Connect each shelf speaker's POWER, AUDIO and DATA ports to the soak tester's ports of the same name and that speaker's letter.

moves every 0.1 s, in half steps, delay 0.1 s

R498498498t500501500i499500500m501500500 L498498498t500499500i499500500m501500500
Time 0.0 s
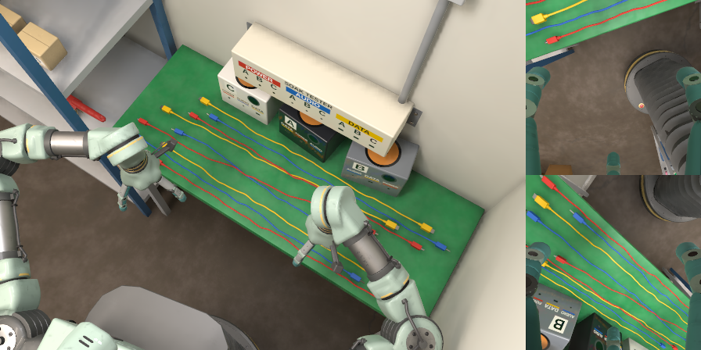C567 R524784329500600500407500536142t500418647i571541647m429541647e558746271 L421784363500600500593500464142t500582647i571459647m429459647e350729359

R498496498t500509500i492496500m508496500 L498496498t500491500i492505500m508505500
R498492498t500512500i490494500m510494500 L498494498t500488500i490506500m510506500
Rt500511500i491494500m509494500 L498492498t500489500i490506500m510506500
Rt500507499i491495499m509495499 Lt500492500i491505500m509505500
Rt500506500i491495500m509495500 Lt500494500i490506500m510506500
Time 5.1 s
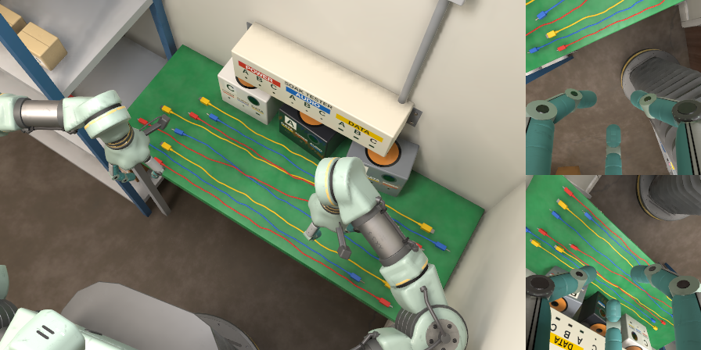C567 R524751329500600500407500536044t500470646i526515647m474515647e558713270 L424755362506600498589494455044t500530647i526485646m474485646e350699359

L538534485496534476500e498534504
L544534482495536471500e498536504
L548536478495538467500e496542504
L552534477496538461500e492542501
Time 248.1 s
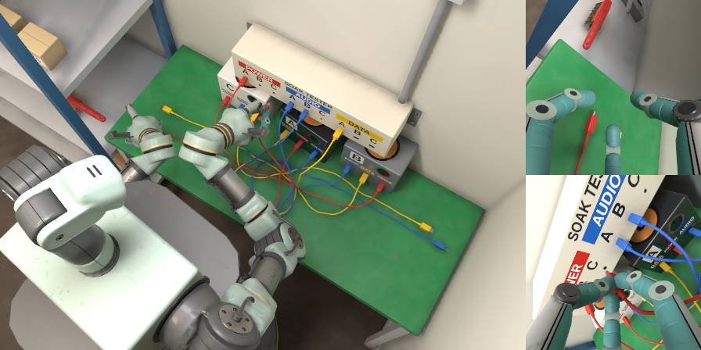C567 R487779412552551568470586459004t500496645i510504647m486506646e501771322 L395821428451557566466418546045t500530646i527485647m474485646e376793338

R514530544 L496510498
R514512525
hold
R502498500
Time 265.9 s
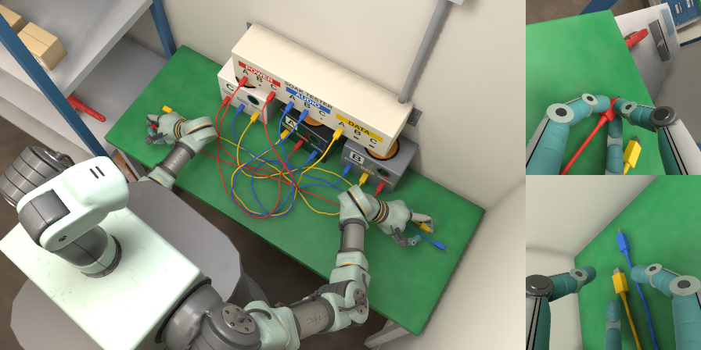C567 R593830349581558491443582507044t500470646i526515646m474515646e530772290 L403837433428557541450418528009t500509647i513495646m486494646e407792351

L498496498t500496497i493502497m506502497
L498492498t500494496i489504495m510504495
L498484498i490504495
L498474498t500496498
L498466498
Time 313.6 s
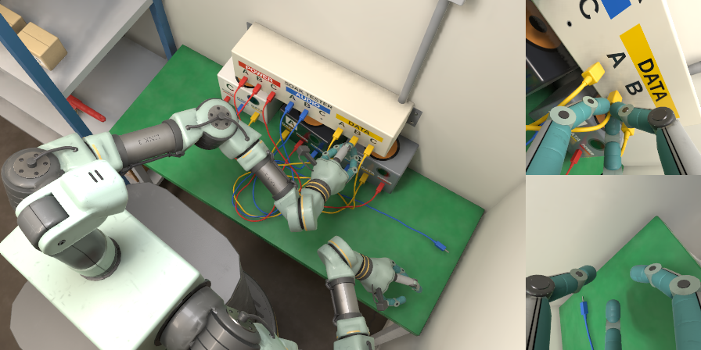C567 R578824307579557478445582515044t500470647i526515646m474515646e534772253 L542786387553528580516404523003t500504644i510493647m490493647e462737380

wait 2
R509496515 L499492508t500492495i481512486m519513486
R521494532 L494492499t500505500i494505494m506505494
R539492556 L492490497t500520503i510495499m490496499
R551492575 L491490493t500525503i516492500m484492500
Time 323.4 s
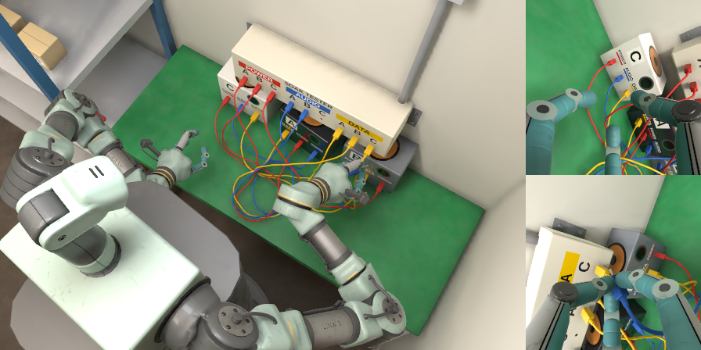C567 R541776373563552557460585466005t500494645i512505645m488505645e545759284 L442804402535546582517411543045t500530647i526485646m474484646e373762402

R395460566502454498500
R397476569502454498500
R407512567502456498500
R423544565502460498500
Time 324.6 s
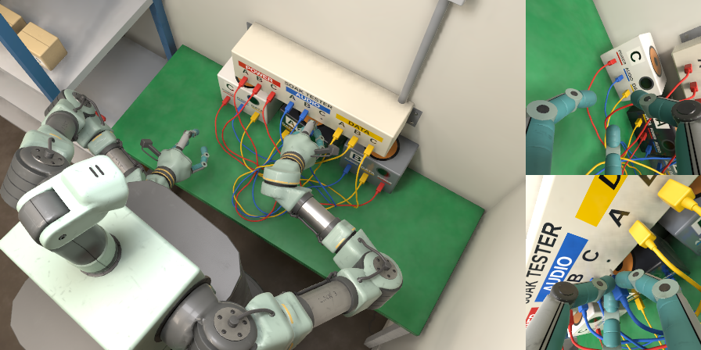C567 R520785400535550580480587454006t500494645i512505645m488505645e544753299 L442804402535546582517411543045t500530647i526485646m474484646e373763402

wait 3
R500498498
hold
hold
R506498501502502500500
R512498505
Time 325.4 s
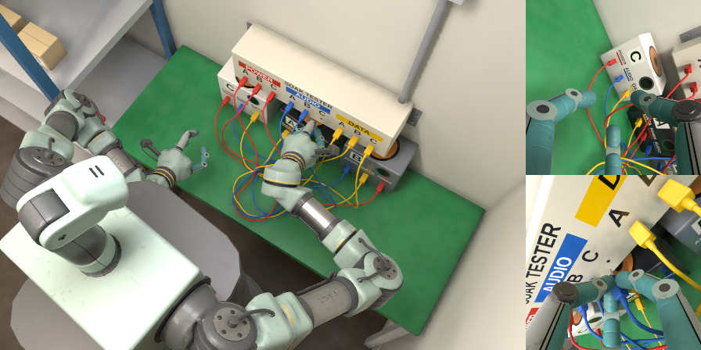C567 R520785400535550580480587454006t500494645i512505645m488505645e544753299 L442804402535546582517411543045t500530647i526485646m474484646e373763402

R513498509
R513496511
R509496511
R507498509i483496490
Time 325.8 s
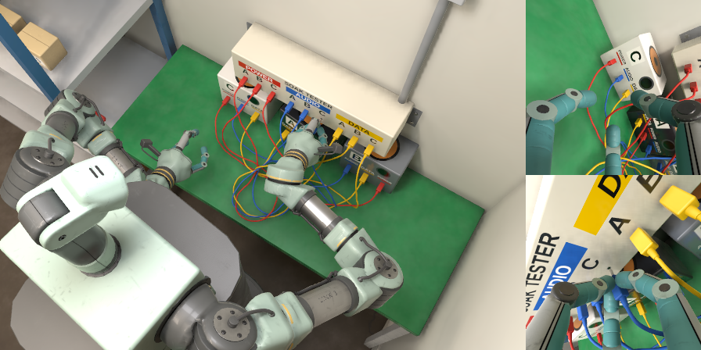C567 R522785402535549580480587455006t500494645i512505645m488505645e544753299 L442804402535546582517411543045t500530647i526485646m474484646e373763402

hold
Rm514494492
R500496500500502500500
hold
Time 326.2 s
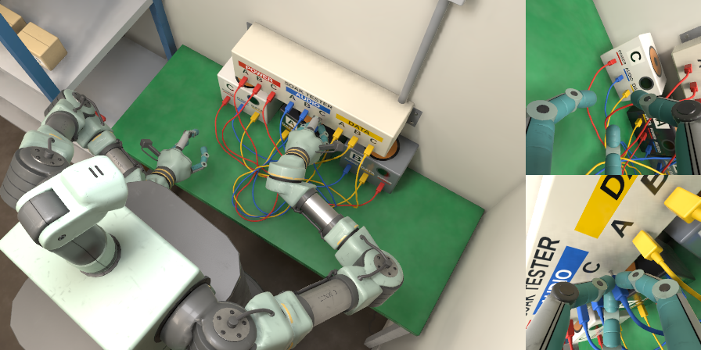C567 R523785403535549580480587455005t500494645i512505645m488504645e544752300 L442804402535546582517411543045t500530647i526485646m474484646e373763402

hold
hold
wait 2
R502498498t501507496i479494487m518493489
R504498502t501512493i473491481m524489484
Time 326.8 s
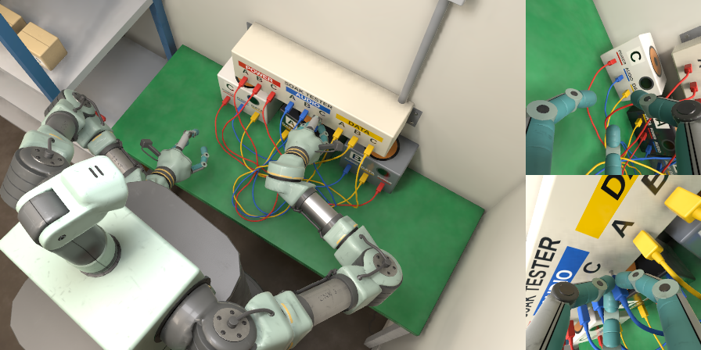C567 R523785403536549579479587455005t500494645i512505645m488504645e544753300 L442804402535546582517411543045t500530647i526485646m474484646e373763402

R506498505i473490481
R505498507m524489484
R505498507
R505498507
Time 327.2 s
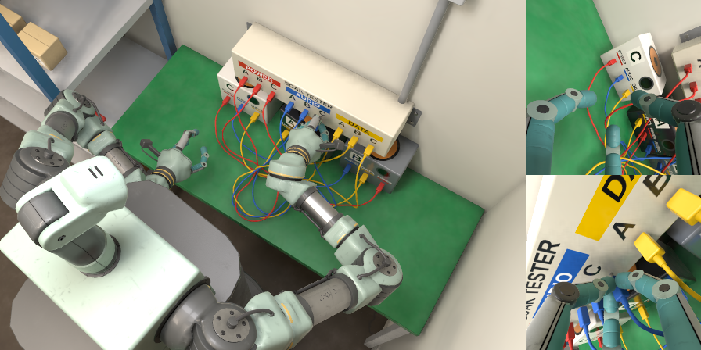C567 R523785404536549579479587455004t500495644i511505645m488504645e544752301 L442804402535546582517411543045t500530647i526485646m474484646e373763402

R507498507
R507498509
R507498509
R507498509t501509495i473490480m525490483
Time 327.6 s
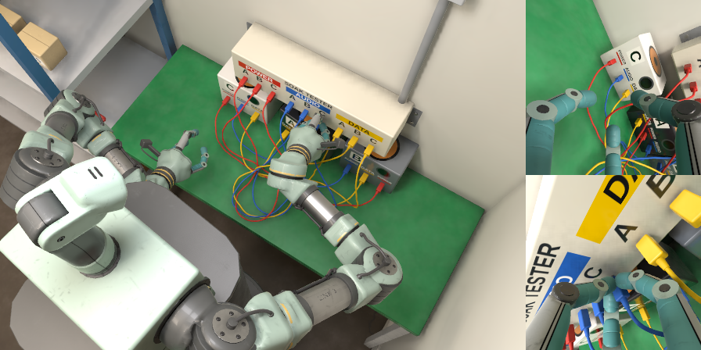C567 R524785405535549579479587455004t500495644i511505645m488504645e544752301 L442804402535546582517411543045t500530647i526485646m474484646e373763402

hold
Ri474489481
R506500505
hold
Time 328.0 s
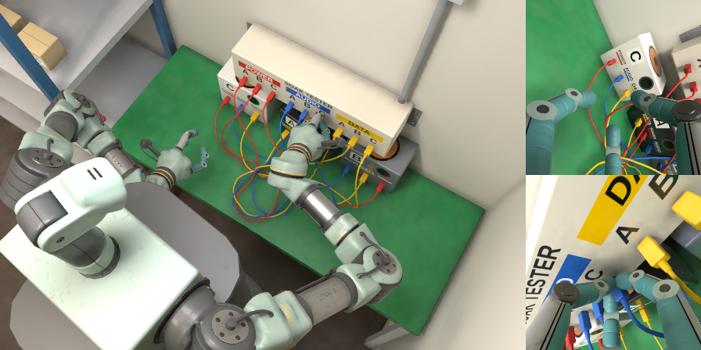C567 R524785405536549579479587455003t500495644i511505645m488504645e544751302 L442804402535546582517411543045t500530647i526485646m474484646e373762402

hold
R500498498t500508496i476490484m523491486
R500498496t500504498i488495493m511496494
Rt500499500i500501500m500500501
Rt500498500i501501500m499501500
Rt500497500i502501500m498501500
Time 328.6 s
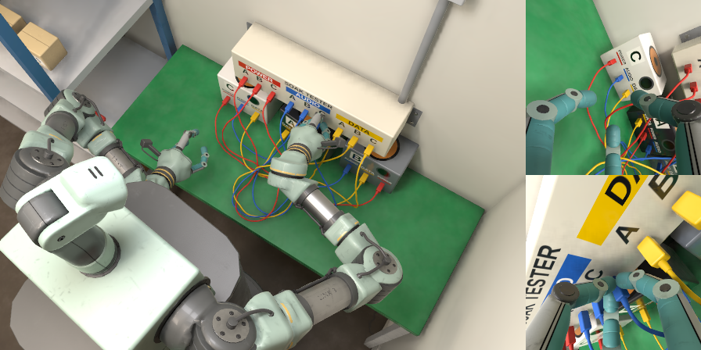C567 R524785405536549579479587455006t500494644i512506645m487504646e544752301 L442804402535546582517411543045t500530647i526485646m474484646e373763402

R498498496t500496500i503502500m497502499
R493500487504504498500t500489501i505504500m495505500
R486500481511508495500i504503501m495507501
R480504474521516490500t500492501i502502501m497504501
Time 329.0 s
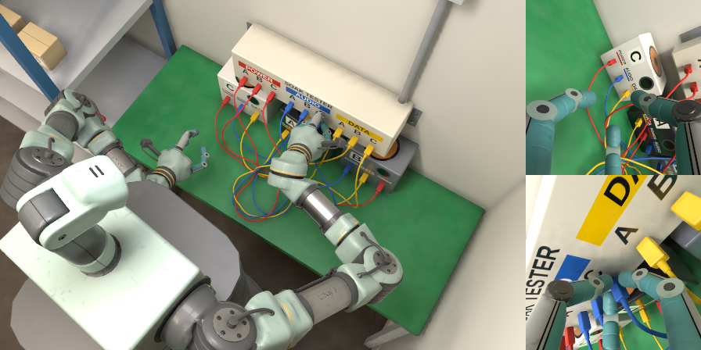C567 R524785405536549579479587456015t500489645i515508645m484506645e544752301 L442804402535546582517411543045t500530647i526485646m474484646e373763402

R479508472528520485500t500496501m501501501
R480510476530522483500t500498501
R486510483526520484500
hold
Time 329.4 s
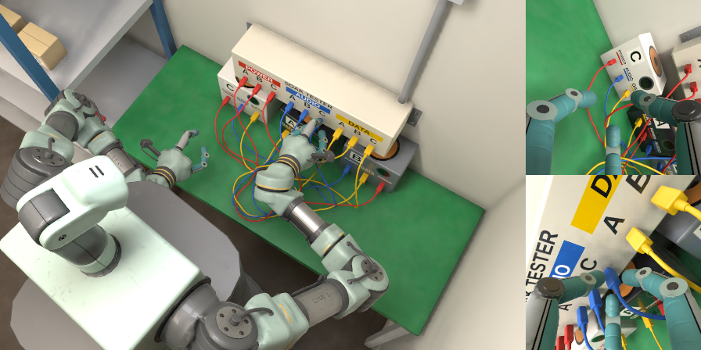C567 R521786401547536581482593469024t500481646i517510646m482510646e537762299 L442804402535546582517411543045t500530647i526485646m474484646e373763402

R496502496509506495500
hold
hold
hold
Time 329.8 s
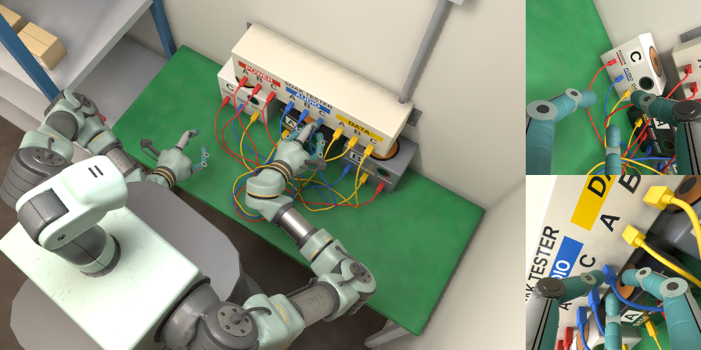C567 R521787400553527580485596477024t500480646i517510646m483510646e533766298 L442804402535546582517411543045t500530647i526485646m474484646e373763402

Rt500504500i497498500m503498500
R500496498i496498500m504498500
R502494498t500505500i496498500m504498500
Rt500504500i496498500m504498500
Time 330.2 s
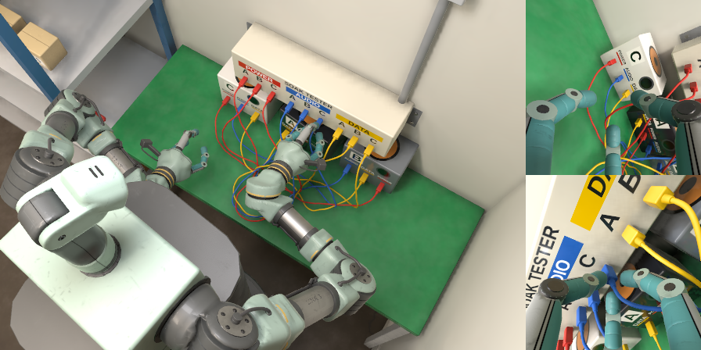C567 R521787400553527580485596477016t500484646i514508646m486508646e533766298 L442804402535546582517411543045t500530647i526485646m474484646e373763402

R502494496t500504500i496498500m504498500
Rt500504500i496498500m504498500
Rt500504500i496498500m504498500
Rt500505500i496498500m504497500
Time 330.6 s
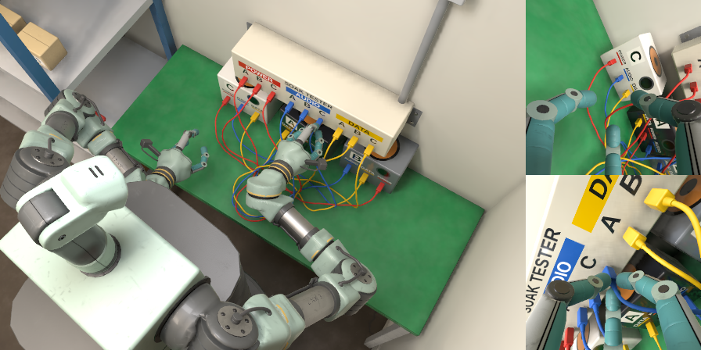C567 R521786400553527580485596477008t500489647i510506647m489506647e533766298 L442804402535546582517411543045t500530647i526485646m474484646e373763402

R500498498t500499500i496497500m500500499
R502496500t500501499i499499499m502499499
R504494502t500511494i488493492m514492492
R504492504t500519490i479488485m523487485
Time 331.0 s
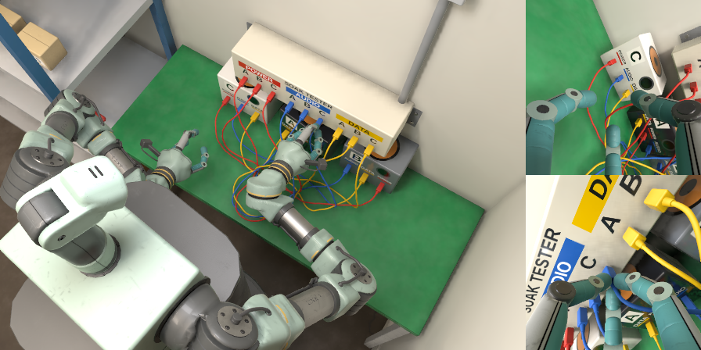C567 R521786400553528580485596477004t500491646i508504646m490506647e533766298 L442804402535546582517411543045t500530647i526485646m474484646e373763402

R504490504t500520489i476487482m525485482
Rt500519488i474485479m528484478
Rt500520487i472484477m530482475
Rt500521485i471484475m531481473
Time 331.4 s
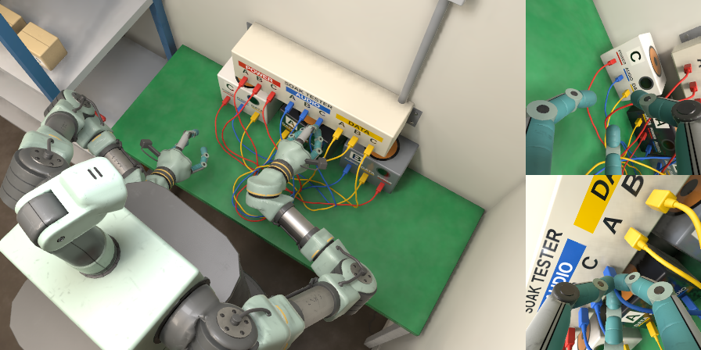C567 R521786400553528580485596477001t500494645i507503646m491506647e533766298 L442804402535546582517411543045t500530647i526485646m474484646e373762402

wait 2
R506494505t500519487i473485478m529482476
R507494509t500518488i475486480m527483478
Rt500517489i476487482m526484480
R509494511t500516490i477488483m525485481
Ri478488484
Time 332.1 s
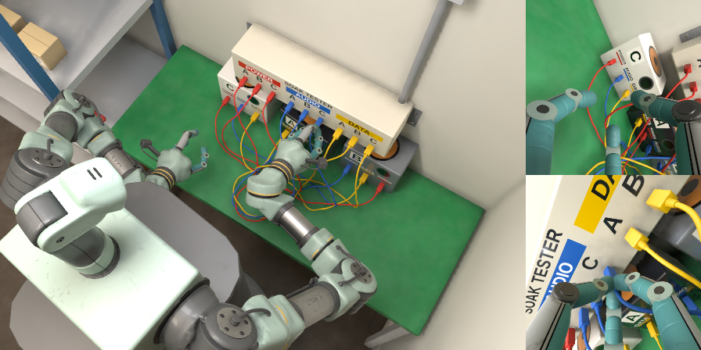C567 R521786401553528580485596477001t500494645i507504646m491506647e533765299 L442804402535546582517411543045t500530647i526485646m474484646e373762402

R507494509t500515491m524485482
Ri479488485
Rt500514491m523485483
R507494507
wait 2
R498498496500500500500t500514492i480489486m523486484
R497496494t500505496i488494492m514491490
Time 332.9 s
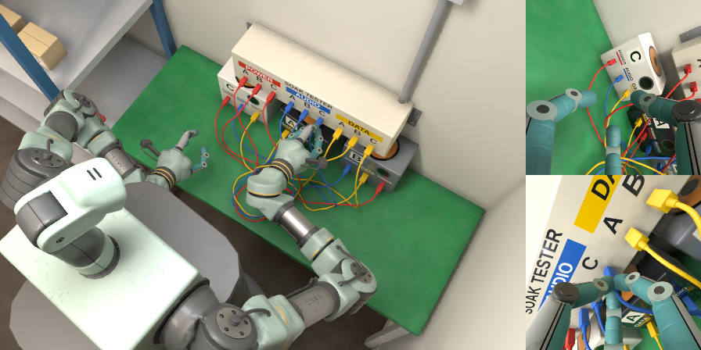C567 R521786401553528580484596477001t500494645i507504646m491506647e533765299 L442804402535546582517411543045t500530647i526485646m474484646e373762402

R497496492t500488500i505504499m497501497
R495494487t500477501i517511501m485508499
R488486477t500476502i519513501m482510500
R481482464500502500500m485509501
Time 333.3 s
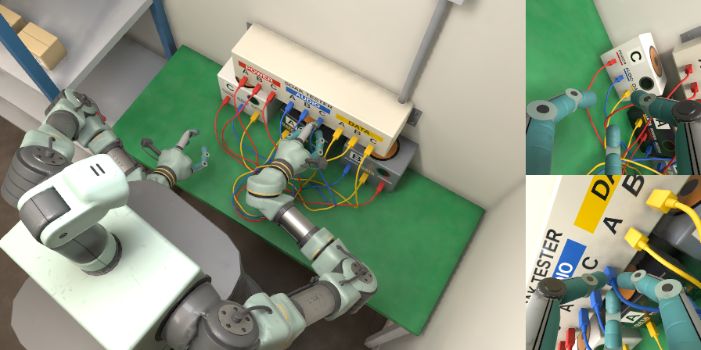C567 R520785399553528580484596476032t500474646i520511646m480511646e533766298 L442804402535546581517411543045t500530647i526485646m474484646e373763402

R485482444498504502500t500495501i507504501m493504501
R493488425496508504500m498501500
R511500405495512506500t500501500
R525514390493516507500
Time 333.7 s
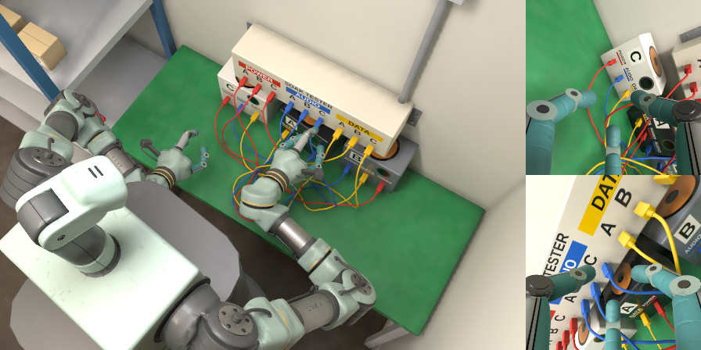C567 R519784388555531578482595475046t500469647i527516647m473515646e533770290 L442804402535546582517411543045t500530647i526485646m474484646e373763402

R537524383491518507500
R541528381491520507500e511510407
R541532381491520507500e511506407
R539536383491520509500e509502406
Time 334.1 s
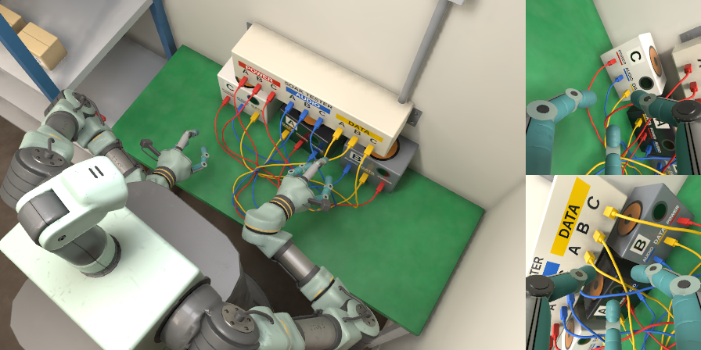C567 R526788369561537570475593473045t500470646i527516647m473515646e534772274 L442804402535546582517411543045t500530647i526485646m474484646e373762402

R537544385491520509500e505500406
R535548391491520509500
R529552402491518507500
R522550416493516505500
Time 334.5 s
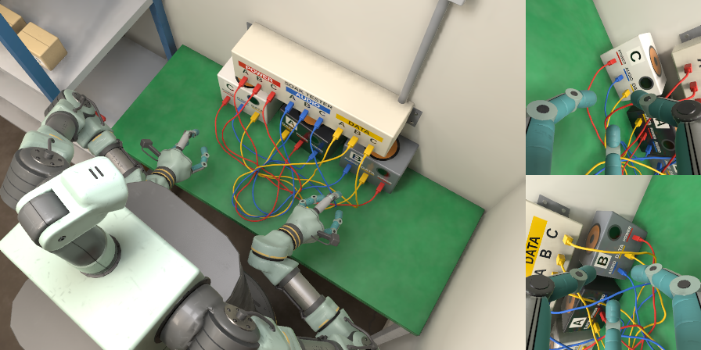C567 R532797350566544561467590471045t500470646i527516647m473515646e535772259 L442804402535546582517411543045t500530647i526485646m474484646e373763402

R516542437496512504500
R510532455496508504500
R507520473
hold
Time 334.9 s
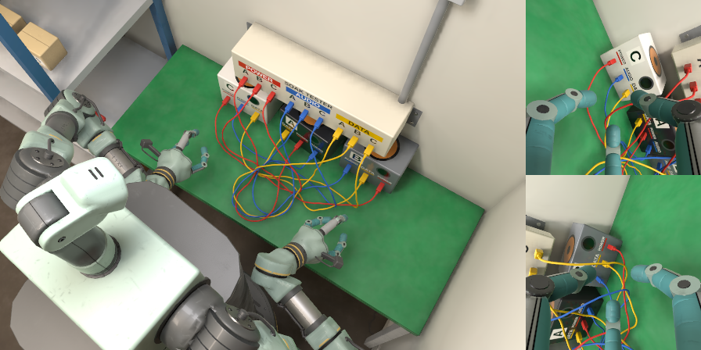C567 R534803341569547556463588471045t500470646i527516647m473515646e534771251 L442804402535546582517411543045t500530647i526485646m474484646e373762402

hold
hold
hold
hold
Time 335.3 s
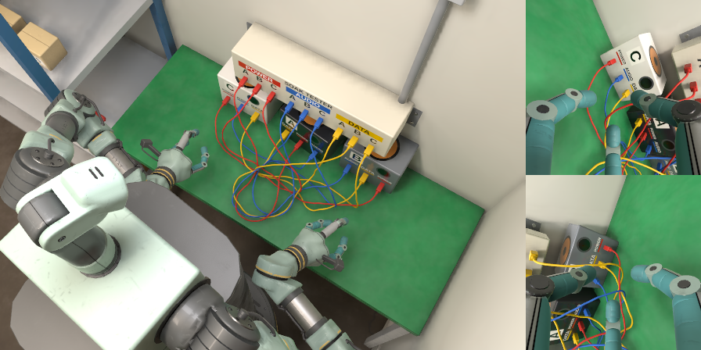C567 R534804341569547555463588471045t500470646i527516647m473515646e534771251 L442804402535546582517411543045t500530647i526485646m474484646e373762402

hold
hold
hold
hold
